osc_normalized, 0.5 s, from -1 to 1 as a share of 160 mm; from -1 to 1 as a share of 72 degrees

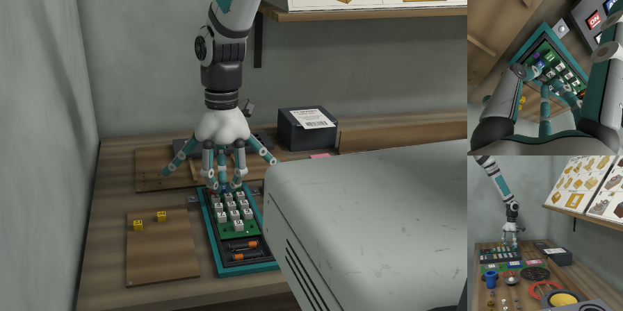R 544 162 875, -9 2 -100, -98 17 9, 25, tips 0 -23 149, 112 -36 130, 12 16 146, -11 15 147, -108 -35 133. Base. Camera -133 320 1289, 86 -23 -46, -25 -97 0

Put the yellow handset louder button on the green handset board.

[-0.101, 0.452, 0.034, -0.021, -0.027, -0.499, 0.71, 0.000, 0.024, -0.015, 0.000, 0.000, 0.000, 0.000, 0.000, 0.000, 0.000, 0.000, 0.000, 0.000, 0.000, 0.000, 0.000, 0.000, 0.000]
